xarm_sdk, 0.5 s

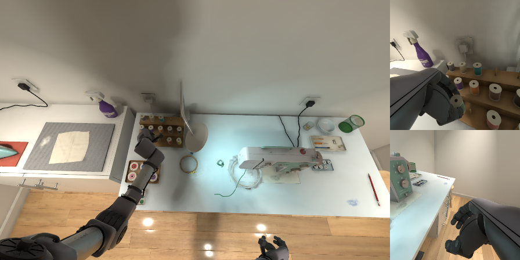R 250 -313 889, 40 11 -91, 23 -97 -1, 33, tips 15 22 124, 23 71 126, 5 70 125, -11 40 66, -27 38 59. L 492 387 872, 29 -14 -95, -45 -89 -1, 21, tips 14 -29 124, 22 -65 125, 5 -64 125, -12 -43 56, -28 -40 51. Base. Head 22 63. Camera 218 24 1737, 42 17 -89, 38 -93 0
right.set_servo_cartesian([250.0, -312.8, 889.2, -179.3, -24.7, 12.8])
right.set_gripper_position(296)
right.move_thumb(14.9, 22.4, 124.4)
right.move_index(22.6, 71.2, 125.7)
right.move_middle(5.0, 70.5, 125.0)
right.move_ring(-11.3, 39.9, 65.8)
right.move_little(-27.0, 37.5, 59.2)
left.set_servo_cartesian([491.9, 386.7, 872.3, -179.6, -18.9, -26.7])
left.set_gripper_position(184)
left.move_thumb(14.2, -28.6, 124.3)
left.move_index(22.0, -64.8, 125.5)
left.move_middle(5.0, -63.9, 124.9)
left.move_ring(-11.8, -42.6, 55.8)
left.move_little(-27.8, -40.4, 50.7)
base.move(0.0, 0.0, 0.0)
head.move(22.0, 63.0)

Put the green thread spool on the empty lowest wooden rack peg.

right.set_servo_cartesian([250.2, -312.7, 889.3, -179.2, -24.7, 12.8])
right.move_thumb(15.2, 21.7, 124.4)
right.move_index(22.9, 71.3, 125.7)
right.move_middle(5.0, 70.1, 125.0)
right.move_ring(-11.4, 39.9, 65.8)
right.move_little(-27.4, 37.7, 59.0)
left.set_servo_cartesian([513.1, 376.2, 849.6, -180.3, -19.4, -26.5])
left.set_gripper_position(53)
left.move_thumb(17.2, -41.6, 120.3)
left.move_index(21.1, -56.3, 123.2)
left.move_middle(5.0, -58.6, 122.9)
left.move_ring(-11.6, -42.6, 55.7)
left.move_little(-27.6, -40.4, 50.6)
base.move(0.1, -0.1, 0.0)
